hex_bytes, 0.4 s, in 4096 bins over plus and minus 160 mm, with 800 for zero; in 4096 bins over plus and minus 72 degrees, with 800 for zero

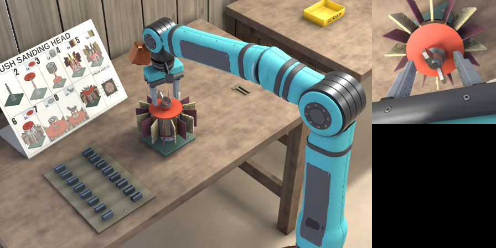R -91 1058 1355, 1 100 0, -89 1 -45, 62. Camera 2025, -2 65 76, 100 3 0

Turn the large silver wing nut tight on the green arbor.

6DE69F7B07FF801771702
